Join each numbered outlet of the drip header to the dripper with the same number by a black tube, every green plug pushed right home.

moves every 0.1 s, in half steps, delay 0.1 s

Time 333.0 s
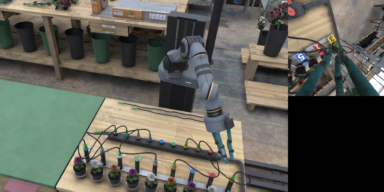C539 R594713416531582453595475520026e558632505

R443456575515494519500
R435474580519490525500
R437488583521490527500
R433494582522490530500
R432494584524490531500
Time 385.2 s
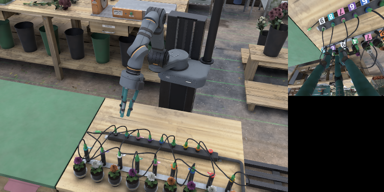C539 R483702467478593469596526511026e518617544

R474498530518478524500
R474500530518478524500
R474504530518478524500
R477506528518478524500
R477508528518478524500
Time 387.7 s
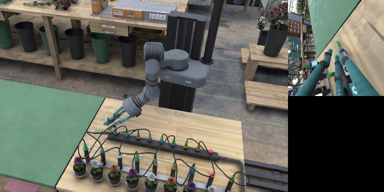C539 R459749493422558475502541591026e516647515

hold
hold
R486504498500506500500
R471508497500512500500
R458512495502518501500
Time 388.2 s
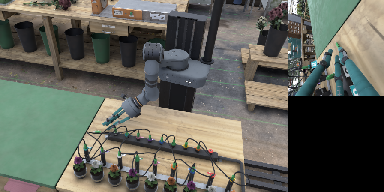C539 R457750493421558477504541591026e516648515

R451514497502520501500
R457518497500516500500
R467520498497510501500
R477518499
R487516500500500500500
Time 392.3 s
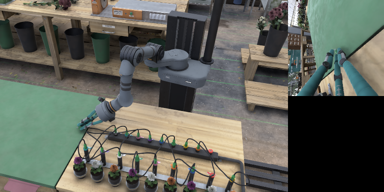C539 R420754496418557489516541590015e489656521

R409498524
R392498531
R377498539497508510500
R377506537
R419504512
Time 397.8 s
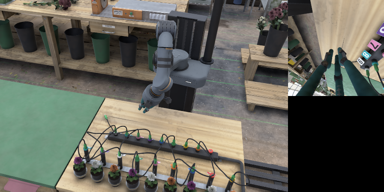C539 R509736511473589536552545427020e531623521

R593512458481534494500
R591512455481534494500
R592514453481532494500
R591514455481532494500
R592512453481534494500
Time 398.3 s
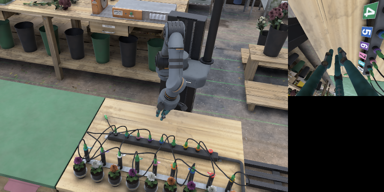C539 R534739501485595526528529408020e541623519

R592512453481534494500
R592514453481532494500
R590514453481532494500
R588518454481532494500
R575526454483528495500
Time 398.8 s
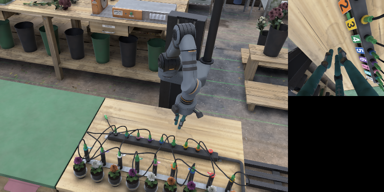C539 R558743488495599513499513401020e552624516

R562536454485524495500
R544540459489518496500
R527540467492512498500
R516532476494508498500
R509522486496504499500
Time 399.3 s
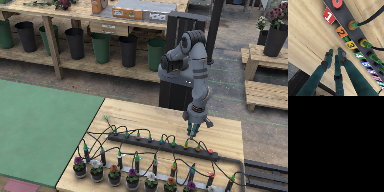C539 R573752477499600502479502402020e561630508

R502512492496502499500
hold
hold
hold
R497508495
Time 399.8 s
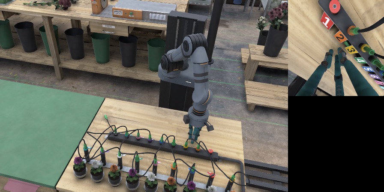C539 R574755475500600500477500403020e562632506

R495514490
R493516487
R494512486
R495508488
R497502489
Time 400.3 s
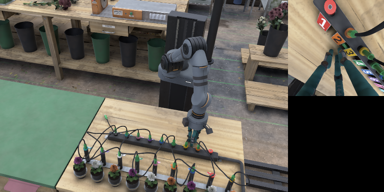C539 R573758473500600500477500403020e562635503

R497500489
R499500491
R499502491
R498500493
R499500496
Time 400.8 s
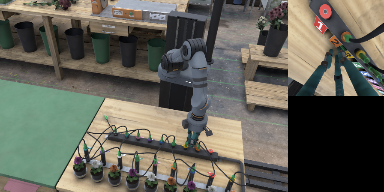C539 R572759470500600500477500403020e561636502

hold
R502500507
R502498513
R504492520
R504488520
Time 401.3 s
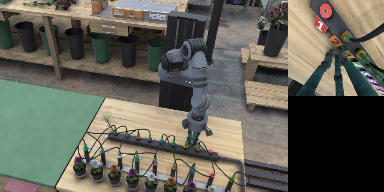C539 R572759471500600500477500403020e561635503

R505488518
R503492511502500501500
R503496505
hold
hold
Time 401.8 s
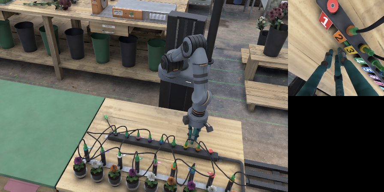C539 R573756475500600500477500403020e562633505

R496490513500498500506
R492478527503494499500
R483466543504488499500
R473456552507484498500
R459454552511476497500
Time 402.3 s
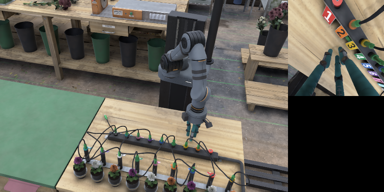C539 R571752480500600501481501402026e560629510

R445458548516470497500
R438464537516466497500
R437470527516464497500
R437474522518464497500
R435476520518466497500
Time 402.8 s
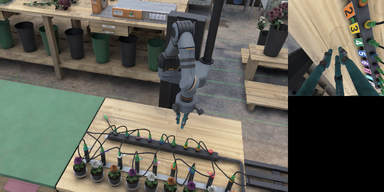C539 R557741491501599513509512401026e548622519

R435478520516466497500
R435480522516464497500
R433480521516464497500
R431482518516464497500
R430484518516464497500
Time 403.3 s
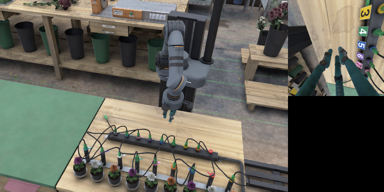C539 R540735497498596527541525412026e538623520

R430484518516464497500
R428486517515464498500
R428488517515466498500
R426490517516466497500
R424490516516464497500
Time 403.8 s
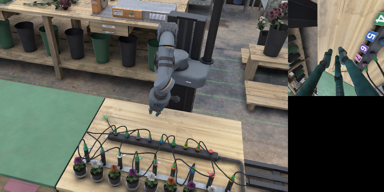C539 R520731502491592538568534435026e531625519

R424494516515464498500
R422496516515464498500
R420498515514464496500
R418500514514464496500
R416502514515464498500
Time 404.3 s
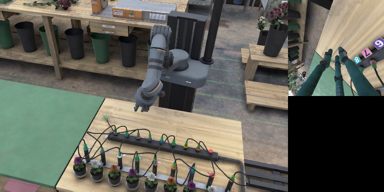C539 R499729506480587546586538466026e523627517

R414504513515466498500
R412506513514466496500
R410510512514464496500
R410514512513464498500
R415520511513464498500
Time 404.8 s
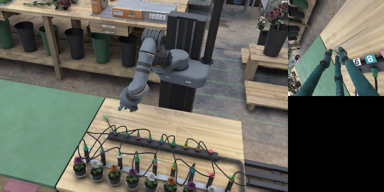C539 R476731510468581548593536501026e514632516

R424536508513468498500
R438552504511472499500
R461560498506480500500
R480556496504488499500
R493542496502494501500
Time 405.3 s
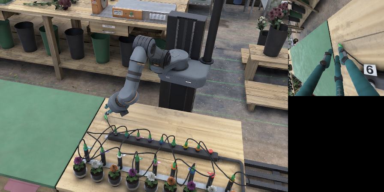C539 R457742512457577547590533529026e505640512

R497530497500496500500
hold
R500504500
hold
hold
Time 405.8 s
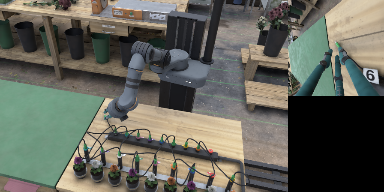C539 R456748511456576547589532532026e503645509

R497508510
R494518519
R490524526500498500500
R490526526
R491526522498498499500
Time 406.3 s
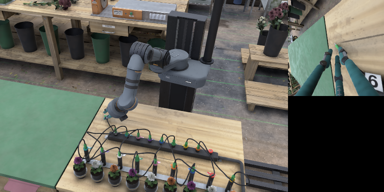C539 R455752515455576547589532533026e502646510

R493522517
R493520515
R496516511
R498510506
hold
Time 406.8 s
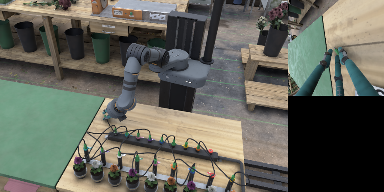C539 R453757519455577546589532533026e498648511

R499504502500500500490
R499504502500500500490
R497504501500500500476
R497502501
hold
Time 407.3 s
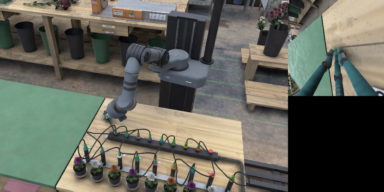C539 R453758519455577545589533533017e498649511

hold
hold
hold
hold
hold
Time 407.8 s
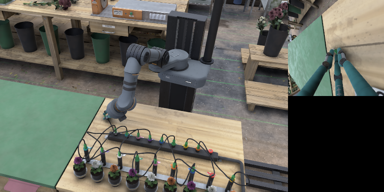C539 R453758520455577545589533533015e498649511

R494496494502492501500
R486494485502482501500
R480494477500474500500
R475492473498468499500
R473490471500466500500
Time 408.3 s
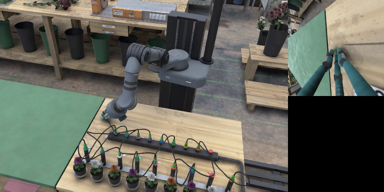C539 R450757517450576540584532543015e499648511

R472490470500464500500
R474494469500464500500
R476496469500464500500
R480496469500464500500
R481498467500464500500
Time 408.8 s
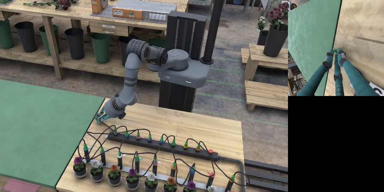C539 R443755509439576522565532569015e498645515

R483500467500464500500
R481500467498464499500
R478500464498464499500
R475500461500468500500
R468502461500476500500
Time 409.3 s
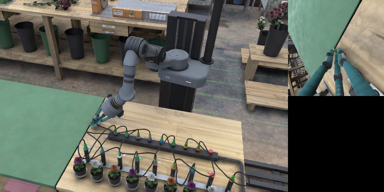C539 R438755500436577501539532586015e495644521

R463502463500484500500
R457502478
R453502490
R454502498498504499500
R457500503498506499500
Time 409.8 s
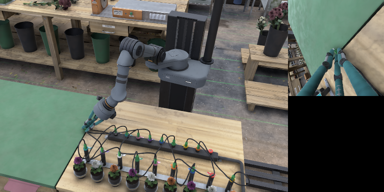C539 R427756493436577493528532591015e489647522

R465500504499506502500
R474500504
R487500502
R496500501500502500500
hold
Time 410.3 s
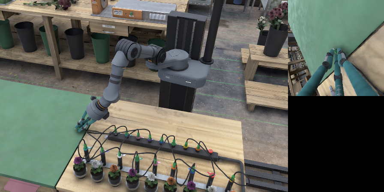C539 R419756493436577495531532589015e485649523

hold
hold
R494500500
R485500502
R483500501
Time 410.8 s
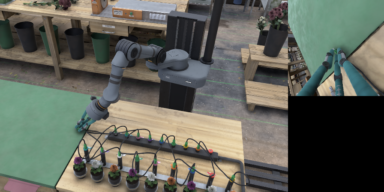C539 R418756493436577496532532589015e484650523

R485500502
hold
hold
hold
R482500505499498502500
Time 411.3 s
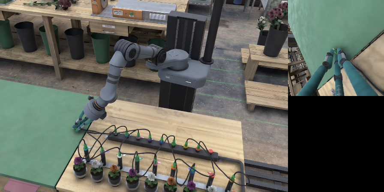C539 R415756494436577496532532589015e483650523

R462500509
R448500513499498502500
R446498511501498504500
R453498509
R467498506499498504500
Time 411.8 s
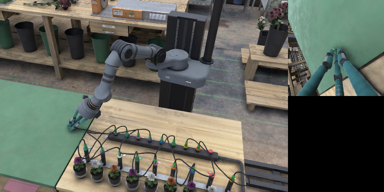C539 R406756496434575495530533590015e478653526

R482498503
hold
hold
hold
hold
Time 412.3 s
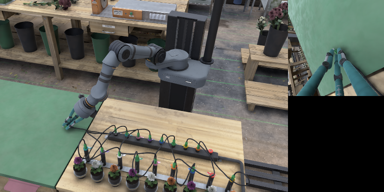C539 R401756497433574494529534590015e476654528

R489500503
R473500506501500503500
R460500508501500504500
R453498509500500506500
R455498511
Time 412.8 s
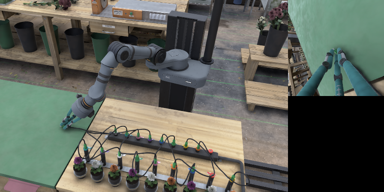C539 R396756498432573494529533590015e474656529

R460498507499500504500
R469498505499500504500
R478500504
R486500504501500503500
hold
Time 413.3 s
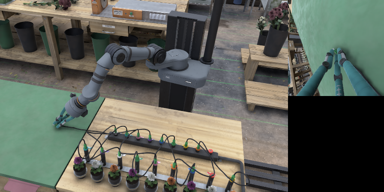C539 R387755500430571494528535590015e470660531

hold
hold
hold
R489500503499500502500
R474500504499500504500
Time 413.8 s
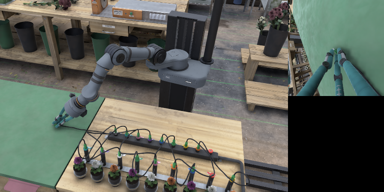C539 R386755500429571495527534590015e470661531

R460498508501500504500
R453498510500500506500
R455498509500500506500
R460498507500500506500
R470498503
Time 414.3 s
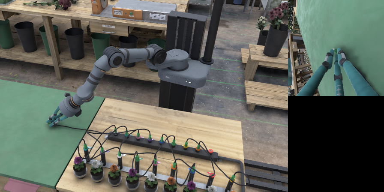C539 R375755502426567495526535590015e465667533

R478500504499500504500
R489498503
hold
R500500500
hold
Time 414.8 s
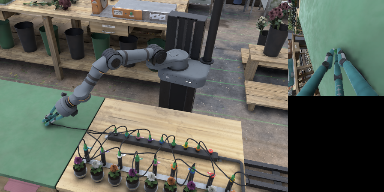C539 R371755503425566495525536590015e464669533

R496500501
R480500504501500504500
R462500509500500506500
R448500511500500508500
R444498512501500511500
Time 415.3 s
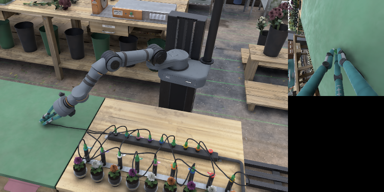C539 R366755504423564495525537590015e463672534

R451498508501498511500
R463498503
R480498502499500504500
hold
hold
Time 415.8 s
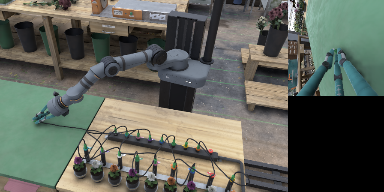C539 R356755506419559495522538590015e460682536

hold
B500499500
B501490500
B503476500
B505465500
R492508504501500498500 B505464500
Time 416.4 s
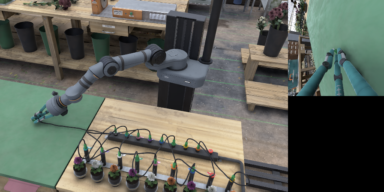C539 R353754507419558495522538590015e456682537

R497502501 B503474500
B501489500
hold
hold
hold
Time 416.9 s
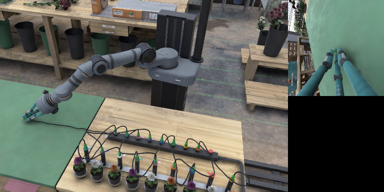C539 R341755510419559495522538590015e445682540

hold
hold
hold
hold
R496500513501504498500
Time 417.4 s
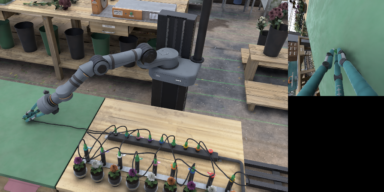C539 R341755510419559495522538590015e446682540

R493500529501506498500
R488500546499510497500
R484500558499514496500
R482498564500516494500
R484500564500516494500
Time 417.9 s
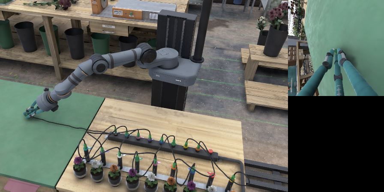C539 R338755521421561502531537587015e443683544

R486498565500516494500
R486498567499516496500
R488496572497516495500
R491496575498516493500
R493494577498516493500
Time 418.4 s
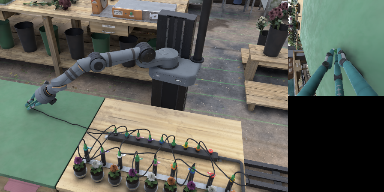C539 R335754537425565511544537582015e441683550

R493494575498516493500
R495494576498516493500
R495494572498514493500
R494496565499514496500
R496496553499512496500
